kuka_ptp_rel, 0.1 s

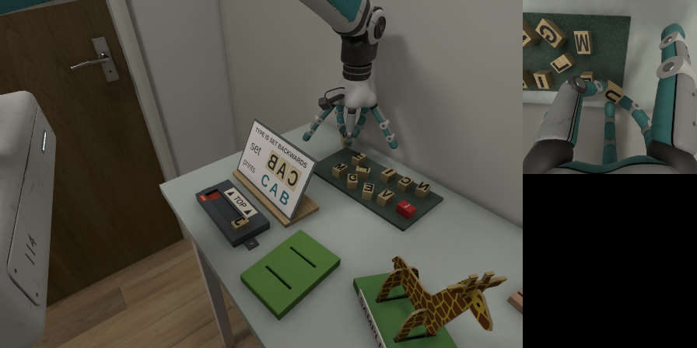R joints -20 76 45 0 59 -27, 736 248 67, 0 0 -100, 67 74 0, 26, tips 0 -22 146, 100 -33 139, 13 19 146, -11 15 145, -100 -33 139. Torso joints 832. Base. Camera 267 -270 482, 31 73 -61, 89 -45 -7

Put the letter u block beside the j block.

PTP_REL {A1 0.05, A2 -0.61, A3 0.45, A4 0.00, A5 0.16, A6 -0.05}
GRIP(11.9)
